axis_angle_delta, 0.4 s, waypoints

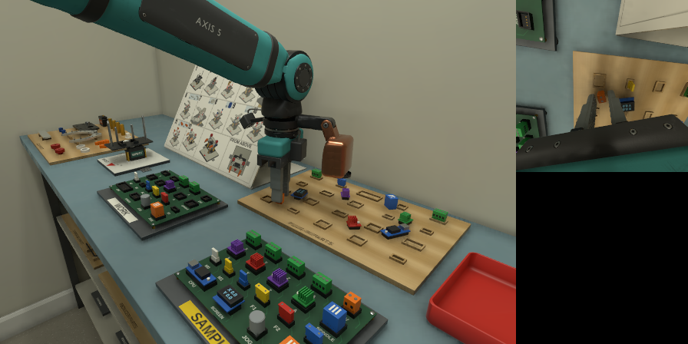R 722 -116 32, 0 0 -100, 99 12 0, 22. Camera 216 -405 313, 77 52 -38, 56 -83 0

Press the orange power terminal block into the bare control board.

position: 0.0 0.0 -0.3; rotation: -0.02 0.03 -1.00 0.2
